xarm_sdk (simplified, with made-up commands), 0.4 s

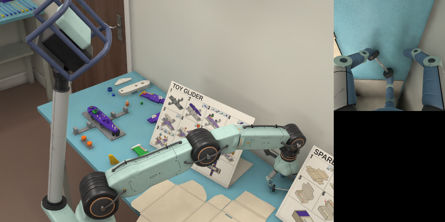R 649 -211 29, 8 6 -100, 93 -35 5, 76, tips 0 -47 147, 37 21 147, -41 26 147. Base. Camera -506 -995 1300, 49 66 -57, 80 -60 0
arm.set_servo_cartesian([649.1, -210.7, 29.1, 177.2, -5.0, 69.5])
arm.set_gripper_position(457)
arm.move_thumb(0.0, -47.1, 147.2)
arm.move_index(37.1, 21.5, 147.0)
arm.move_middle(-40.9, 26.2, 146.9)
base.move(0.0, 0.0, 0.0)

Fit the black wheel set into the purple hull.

arm.set_servo_cartesian([649.1, -210.7, 29.2, 177.2, -5.0, 69.5])
arm.set_gripper_position(351)
arm.move_thumb(0.0, -40.1, 145.8)
arm.move_index(32.3, 18.4, 145.8)
arm.move_middle(-34.6, 18.4, 145.9)
base.move(0.1, 0.0, 0.0)
